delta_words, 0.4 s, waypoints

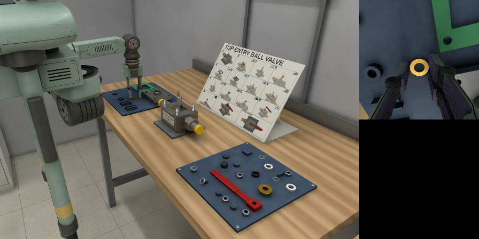R -218 514 1273, 0 100 1, 95 0 31, 28. Base. Camera 534, 0 46 89, 100 0 0

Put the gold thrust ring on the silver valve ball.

R right 10 up 39 near 13 tipaway 0 close 2 B500500500
